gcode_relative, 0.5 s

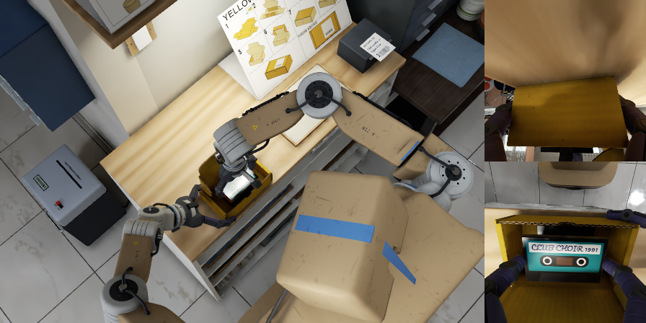R 426 -59 81, 6 -1 -100, 0 100 -1, 95, tips 0 -57 146, 0 54 147. L 430 5 21, -16 -77 -62, 98 -20 0, 103, tips 0 62 146, 0 -58 147. Base. Camera -8 224 1347, 33 -24 -91, -69 -72 -6

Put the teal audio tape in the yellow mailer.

T1 G91 G1 X-0.3 Y1.0 Z-43.0 A0.1 B0.0 C0.0 S79.7
T2 G91 G1 X0.1 Y-0.5 Z-0.1 A0.0 B0.0 C0.0 S87.8
